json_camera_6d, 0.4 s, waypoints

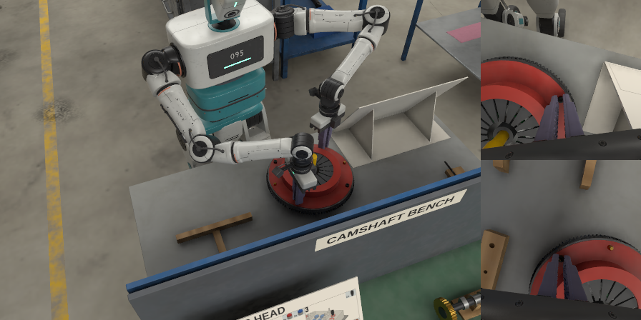R 190 128 1382, 5 65 76, -36 -70 62, 11. L 305 -56 1531, 5 66 75, 75 -52 41, 11. Base. Camera 1203, -5 -65 -75
{"right": {"position": [0.190, 0.128, 1.382], "rotation": [-0.932, 0.303, -0.197, -0.358, -0.697, 0.621], "gripper": 0.011}, "left": {"position": [0.305, -0.056, 1.531], "rotation": [-0.658, -0.547, 0.517, 0.751, -0.519, 0.408], "gripper": 0.011}, "base": [0.000, 0.000, 0.000]}

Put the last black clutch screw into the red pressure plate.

{"right": {"position": [0.190, 0.126, 1.380], "rotation": [-0.929, 0.309, -0.202, -0.366, -0.694, 0.620], "gripper": 0.026}, "left": {"position": [0.306, -0.057, 1.528], "rotation": [-0.659, -0.544, 0.520, 0.751, -0.525, 0.402], "gripper": 0.022}, "base": [0.000, 0.000, 0.000]}
